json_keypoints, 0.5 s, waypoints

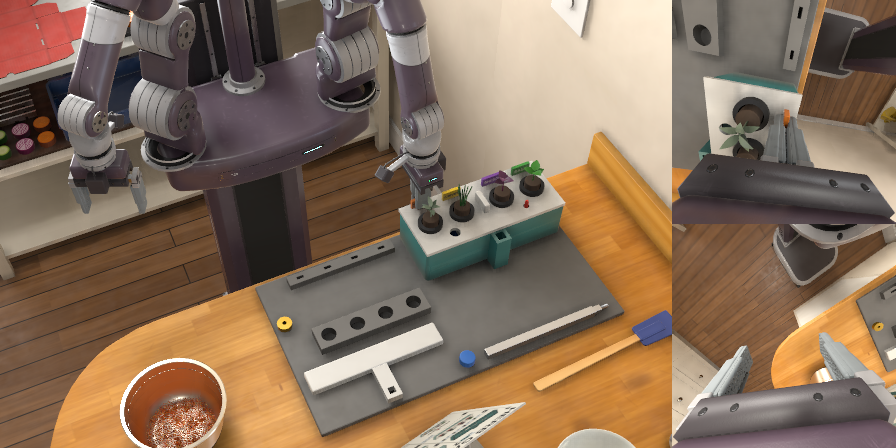R 182 -334 261, 0 0 -100, 42 91 0, 94. L 311 233 132, 0 1 -100, -100 -1 0, 6. Base. Camera 1378 -324 1519, -60 21 -77, 38 92 -5
{"right": {"points": [181.8, -333.4, 380.9, 158.2, -385.6, 261.0, 205.9, -282.1, 260.7]}, "left": {"points": [310.9, 231.7, 252.5, 298.2, 232.8, 132.5, 323.9, 233.0, 132.5]}, "base": [0.0, 0.0, 0.000]}

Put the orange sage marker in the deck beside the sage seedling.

{"right": {"points": [181.8, -333.5, 380.8, 158.2, -385.7, 261.0, 205.9, -282.2, 260.7]}, "left": {"points": [310.2, 231.5, 240.5, 300.5, 232.6, 120.4, 320.5, 232.7, 120.5]}, "base": [-0.1, -0.1, 0.000]}
